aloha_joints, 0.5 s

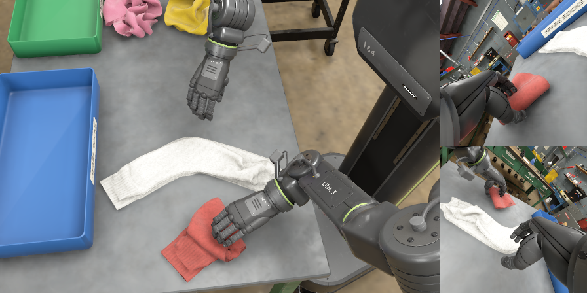R joints 107 66 -125 137 52 -43 49, 409 -164 921, 0 0 -100, 79 61 0, 40, tips 13 13 104, 17 66 105, 4 66 106, -10 66 102, -23 68 92. L joints 94 21 -136 120 10 -80 131, 489 65 844, 37 -2 -93, -93 3 -37, 40, tips 13 -13 104, 18 -66 105, 4 -66 106, -10 -67 102, -23 -68 92. Torso joints 708. Base. Camera 660 309 1626, -26 -46 -85, -89 46 3
[1.641, 0.366, -2.372, 2.094, 0.169, -1.393, 2.280, 0.50, 0.013, -0.013, 0.104, 0.018, -0.066, 0.105, 0.004, -0.066, 0.106, -0.010, -0.067, 0.102, -0.023, -0.068, 0.092, 1.870, 1.149, -2.184, 2.384, 0.903, -0.752, 0.852, 0.50, 0.013, 0.013, 0.104, 0.017, 0.066, 0.105, 0.004, 0.066, 0.106, -0.010, 0.066, 0.102, -0.023, 0.068, 0.092, 0.708, 0.000, 0.000, 0.000]

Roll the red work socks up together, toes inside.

[1.634, 0.366, -2.372, 2.080, 0.166, -1.382, 2.279, 0.30, 0.013, -0.020, 0.104, 0.018, -0.057, 0.105, 0.004, -0.056, 0.106, -0.010, -0.057, 0.102, -0.023, -0.058, 0.092, 1.870, 1.148, -2.184, 2.383, 0.903, -0.752, 0.852, 0.50, 0.013, 0.012, 0.105, 0.017, 0.066, 0.105, 0.004, 0.066, 0.106, -0.010, 0.066, 0.102, -0.023, 0.068, 0.092, 0.708, 0.000, 0.000, 0.000]
